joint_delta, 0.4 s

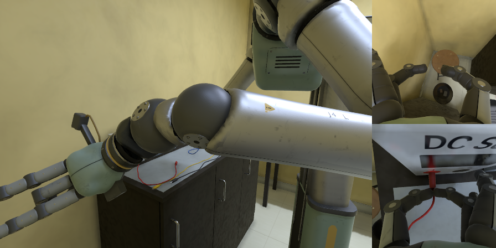R joints 32 5 -51 68 11 -82 140, 641 -88 908, 39 -29 -87, -30 -94 18, 0, tips 0 -11 130, 23 78 145, 0 6 132, -23 78 145. L joints -37 27 41 127 -44 -30 129, 432 478 1072, 80 6 -59, -8 -98 -20, 22, tips 0 21 129, 23 -100 132, 0 -19 131, -23 -100 132. Torso joints 924. Base. Camera 122 715 1270, 30 -93 -20, -95 -31 1

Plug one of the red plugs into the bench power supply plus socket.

R503499502492501506500500t500522482i500500500m500467468r500500500 L501501499500500498500499t500500500i500497497m500500500r500497497 B500500500
